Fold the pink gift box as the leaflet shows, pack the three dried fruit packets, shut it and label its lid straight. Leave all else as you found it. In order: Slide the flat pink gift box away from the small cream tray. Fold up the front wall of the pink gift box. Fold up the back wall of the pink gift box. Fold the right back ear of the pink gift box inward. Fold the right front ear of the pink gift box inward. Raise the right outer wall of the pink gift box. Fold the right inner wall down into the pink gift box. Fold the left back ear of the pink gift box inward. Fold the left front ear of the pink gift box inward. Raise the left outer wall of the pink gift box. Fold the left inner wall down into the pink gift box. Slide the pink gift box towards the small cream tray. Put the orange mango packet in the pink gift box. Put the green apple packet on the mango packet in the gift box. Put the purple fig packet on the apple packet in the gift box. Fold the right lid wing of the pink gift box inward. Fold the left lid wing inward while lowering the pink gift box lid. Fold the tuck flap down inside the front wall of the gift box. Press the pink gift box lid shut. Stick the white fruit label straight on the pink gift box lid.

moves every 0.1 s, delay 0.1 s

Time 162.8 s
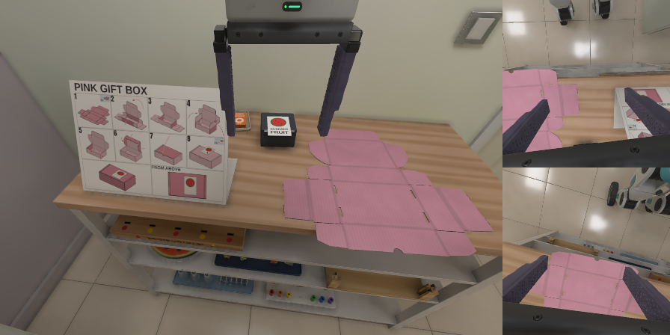C544 R604551287500600500400500508128e631500219 L518547323500600500400500508128e449493297 E504545

hold
hold
hold
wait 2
R485504510499507511500 L487505495496497493500
R468507521498514522500 L472511490493494487500
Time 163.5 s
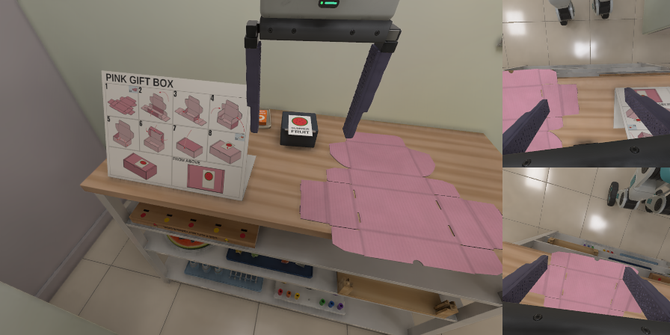C545 R605552284498600500401498513128e630500215 L521547322501600500401501511128e446494300 E506545

R453504528498519527500 L455516490492489484500
R446499529500522529500 L446519492494484484500
R445493528501523530500 L442522498499478489500e416519480
R447487527501523531500 L441524505502474496500e431513472
R452483526500522531500 L443528510503470503500
